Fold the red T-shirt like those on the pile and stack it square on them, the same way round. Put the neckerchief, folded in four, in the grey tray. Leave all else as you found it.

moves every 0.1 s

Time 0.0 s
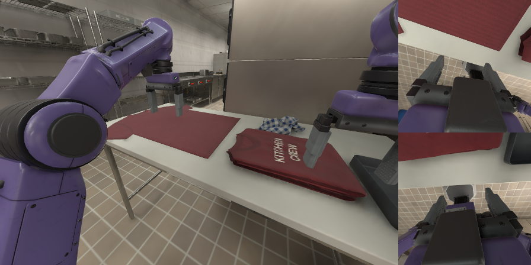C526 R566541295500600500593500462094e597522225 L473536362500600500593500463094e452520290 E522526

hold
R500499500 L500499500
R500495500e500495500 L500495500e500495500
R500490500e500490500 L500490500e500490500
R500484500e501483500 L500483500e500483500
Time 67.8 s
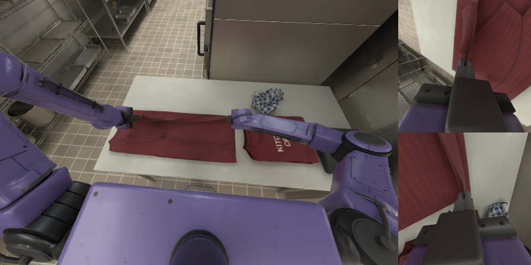C562 R550659356505583556507444583005e614588281 L422641346505583556493556417004e413517286 E505562

R500507494506500499500 L499525478506500500500
R500506495507500500500 L499525480506500500500
R500504496508500500500 L499526482507500499500
R499503496508500500500 L499526483508500499500
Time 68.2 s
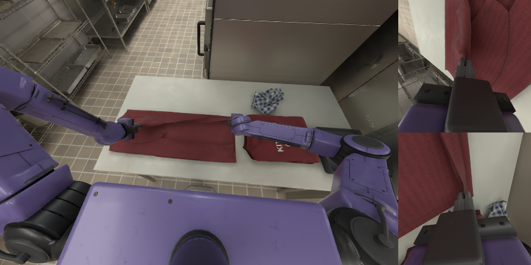C562 R550662354505577563506437577005e615590280 L421651338505578563494563423004e406525290 E505562

R499501496508500499500 L498526485508500499500
R499501497508500499500 L498524488508500499500
R500501497506500499500 L499520491506500500500e484530508
R500501499505500500500 L500516494505500500500
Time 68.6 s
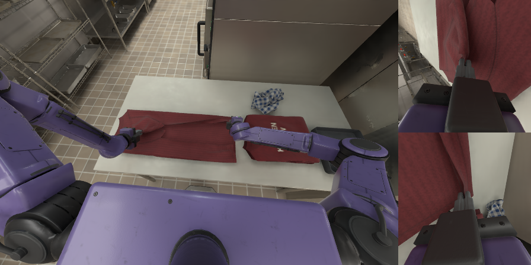C562 R549662353506572569506430572005e615592278 L421659334505572569494569428004e400536294 E505562

hold
L500504498
hold
hold
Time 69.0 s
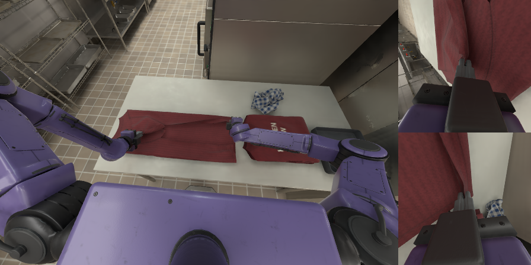C562 R549662353506571571506429570005e615592278 L421661334505571570494571429004e398540295 E505562

L500500500
hold
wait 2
R500498499500500500527e500503498 L500500500500500500528
hold
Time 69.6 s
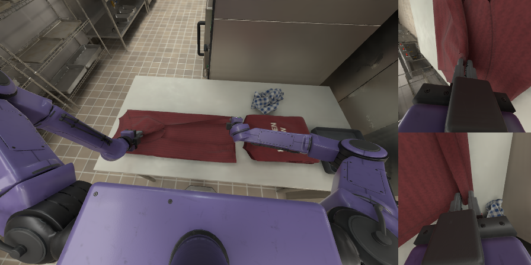C562 R549662352506571570506429571031e615592278 L421661334505571570494571429025e398540295 E505562

R501498499
hold
hold
hold
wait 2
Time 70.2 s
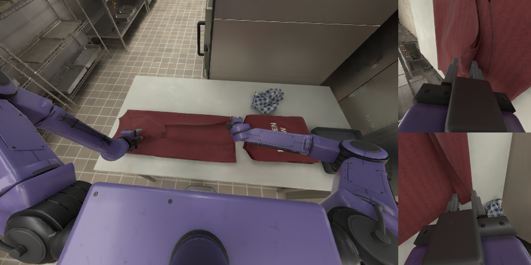C562 R550662352506571570506429571032e616593277 L421661334505571570494571429032e398540295 E505562

R500500501498500500500 L500499500498500500500
R500500502495500500500 L500499501495500500500
R499500503491500501500 L500499502491500500500
R500500502488500501500 L500500502488500501500
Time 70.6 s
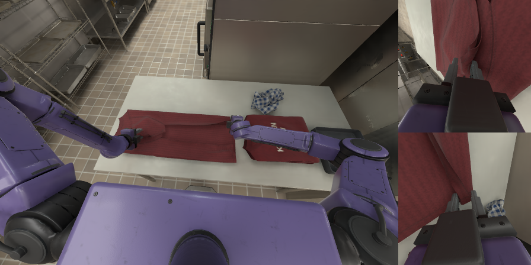C562 R550662353505574567506433574032e615592278 L421661334506574567494567426032e400538295 E505562

R499501501486500501500 L500500501486500501500
R500501501486500501500 L501500500486500501500
R500501500486500501500 L500500499486500501500
R500500499486500501500 L500500498486500501500
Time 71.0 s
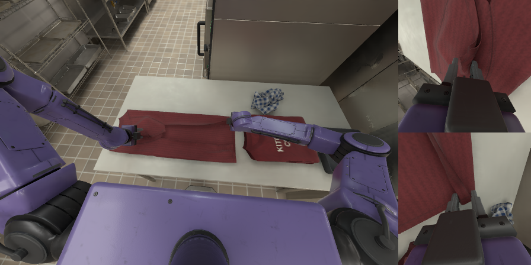C562 R549662353504584554507446584032e614588281 L421661334505584554493554416032e406532296 E505562

R499501498486500501500e495495507 L500500498486500501500
R500501498486500501500 L500500497486500501500
R500502497486500501500 L500501497486500501500
R500501497486500501500 L500501497486500501500
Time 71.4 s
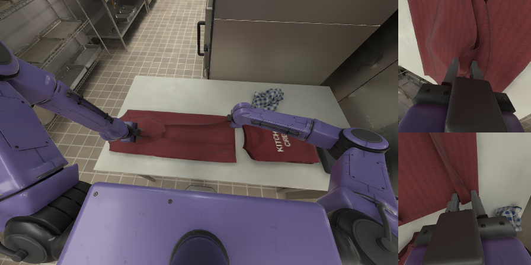C562 R549662353503592539508461592032e612587284 L421661333504592539493539408032e413528297 E505562

R499501496486500501500 L500501496486501501500
R499501494486500501500 L499502495486501501500
R499502493486500501500e493500506 L499502493486500501500
R499502492486500501500e493503505 L499502491486500502500
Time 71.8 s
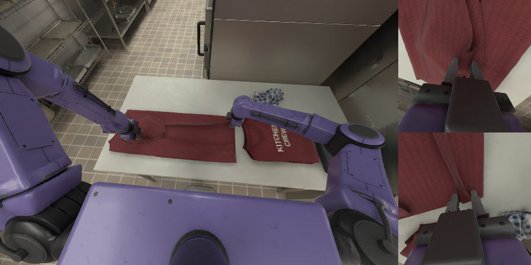C562 R549663351502598521508478597032e610585286 L421662331502598521492521403032e418527298 E505562

R500502491486500501500e493503505 L499502491486500502500
R499502490486500501500e493499506 L499502490486500501500
R499502488489500501500e496498504 L499501488489500501500
R499501485492500501500e500499500 L499501484492500500500
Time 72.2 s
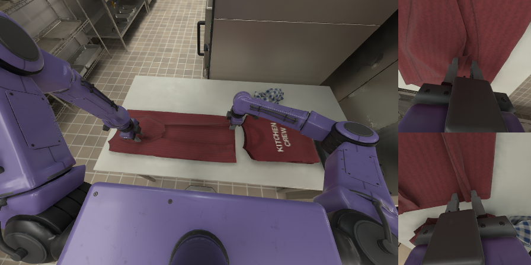C562 R549663348501600508508492599032e607585288 L420662328501600507492508401032e423527300 E505562

R498501480 L498501479
R499501475497500500500 L498501474497500500500
R498501472497500500500 L498501470
R498500473 L498500471497500501500
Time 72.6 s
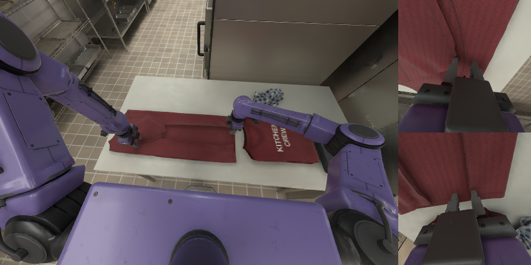C562 R548664340500600503508497600032e609585286 L420663320501600503492503400032e423526300 E505562

R498501478497500500500 L498500475
R499500484 L498500482497499500500
R500499491498498500500 L500499488498498500500
R502496496499496500500e504502496 L502496494499496500500
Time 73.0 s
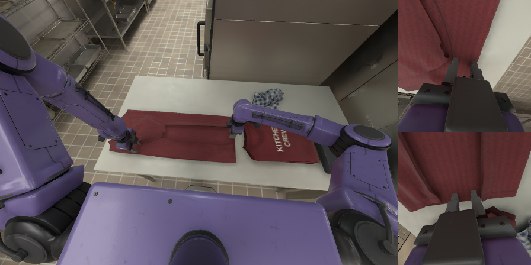C562 R548664333500600500507500600032e612584285 L419663313500600500493500400032e422525299 E505562

R504491499500495500500 L504492496500495500500
R506487500500495500500 L506488497500494500500
R507482500500495500500 L508484498500495500500
R509479501500494500500 L510481497500495500500
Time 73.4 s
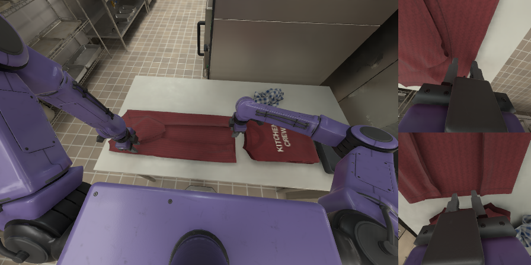C562 R550659333500600500501500600032e613583284 L421658312500600500499500400032e425521296 E505562

R510476502500494500500 L512478498500495500500
R511474503500494500500 L513475498500495500500
R512473503500495500500 L513475498500495500500
R511474503500496500500e507491494 L513476498500495500500
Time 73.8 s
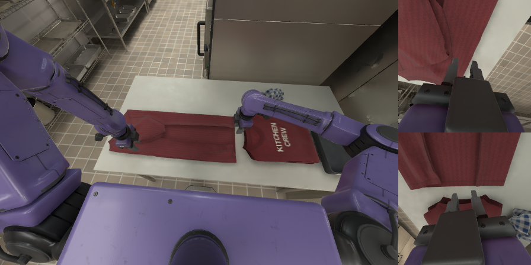C562 R554650334500600501494499600032e616579282 L426650311500600500506500400032e429514290 E505562

R509478503500496500500 L510480499500496500500
R507483503 L508485499500497500500
R504490502 L504491500
hold
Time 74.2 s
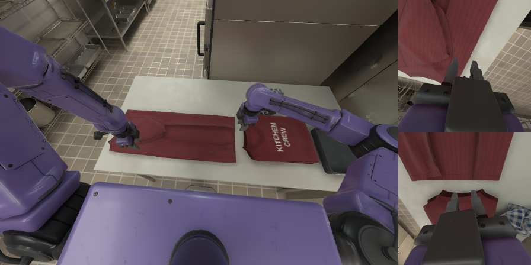C562 R556645335500600501491499600032e618577280 L428645311500600501509501400032e433510286 E505562

hold
L500500500
hold
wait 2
Le492501498
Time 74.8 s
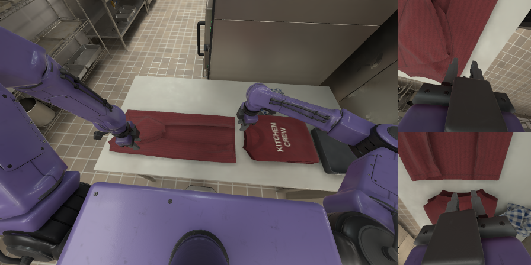C562 R556645335500600500491500600032e618576280 L428645311500600500509500400032e433510285 E505562

Le486501497
Le481501496
L500500500e481501496
Le480502496
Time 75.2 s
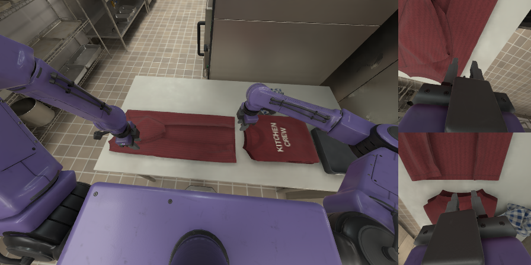C562 R556645335500600500491500600032e618576280 L429645311500600500509500400032e428510284 E505562

Le479503495
Le478503494
Le476505494
Le473506493
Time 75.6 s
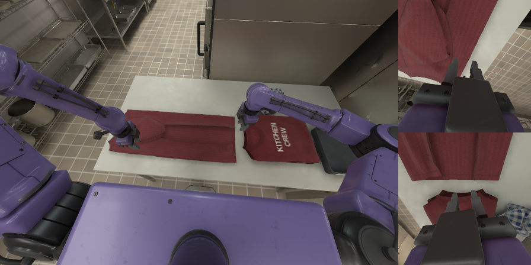C562 R556645335500600500491500600032e618576280 L428645311500600500509500400032e420511282 E505562

Le469508492
Le466510491
Le462514489
Le458518487
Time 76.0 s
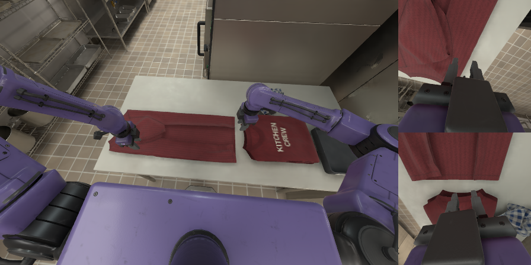C562 R556645335500600500491500600032e618576280 L428645311500600500509500400032e409514279 E505562

Le455523484
Le453528482
Le453534481
Le454539480
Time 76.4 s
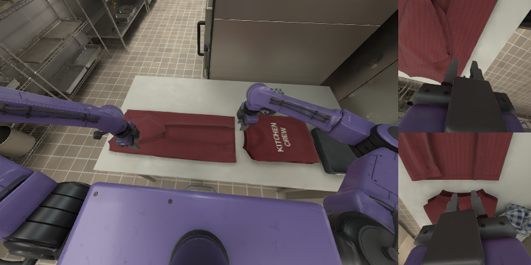C562 R556645335500600500491500600032e618576280 L428645311500600500509500400032e393523273 E505562

Le456544479
Le460549478
Le464552478
R500500500500500500509 L500500500500500500509e469555477
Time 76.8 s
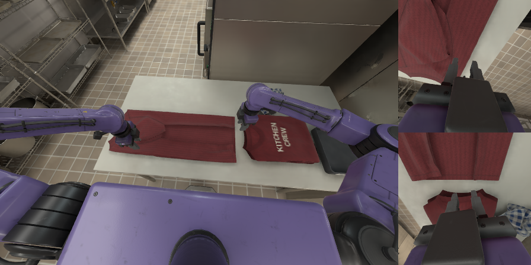C562 R556645335500600500491500600032e618576280 L428645311500600500509500400032e378540266 E505562

R501499502500497500500 L506499500500498500500e479548487
R501499506500493500500 L516498499499494500500e490533501
R502497511500488500500 L528497499499488500500
R502497516499484500500 L540496500500483500500
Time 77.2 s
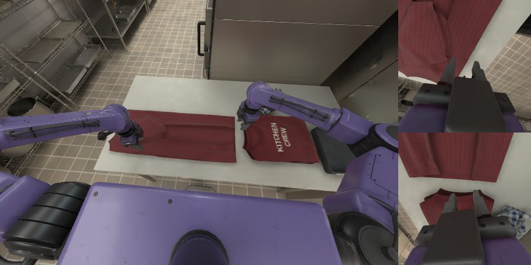C562 R556644337500600500485500599041e618577281 L433644311500600500515500401041e374552265 E505562

R503496518499481500500 L549496500500481500500
R502496519500480500500 L554496499500480500500e541466555
R502497517500479500500 L555497499499480499500e546471552
R501497516500479500500 L555497498500479499500e548478547
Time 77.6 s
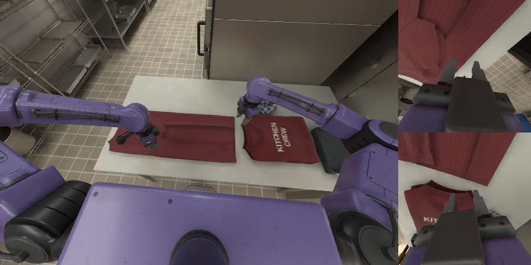C562 R557643343500600500462500593041e614577283 L449643311499600500538500407041e386541282 E505562

R501498514500479499500 L554498498500479499500e550480542
R501498513500479500500 L553499498500479499500
R500499511501479500500 L552500499500479498500
R499500511501479500500e494507504 L552500500500479499500
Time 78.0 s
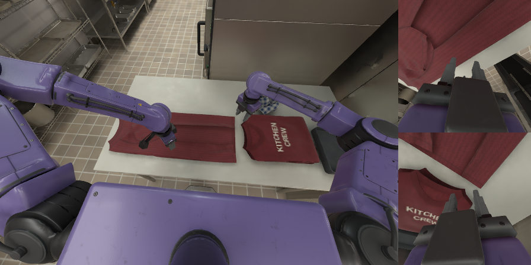C562 R557642348500600500438500578041e612577286 L470642310500600500562500422041e404535296 E505562

R498501510501479500500 L551501499500479499500
R496502510500479500500 L551502499500479499500e553494520
R495503510500480500500 L550503500500479499500e551497516
R493504509500480500500 L551503500500479499500e551499513
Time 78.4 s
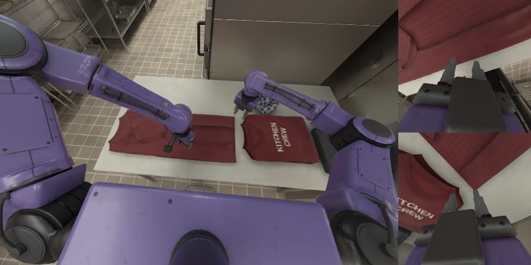C562 R556643352500600500420501560041e609580288 L487643310500600500580500440041e423532304 E505562

R493504507500480500500 L551503499500479499500e552499509
R493503506500479500500 L552504498500479499500e553501506
R493504504500480500500 L553504497500480499500e553503504
R492505503501481500500 L554505497500481500500e552505502
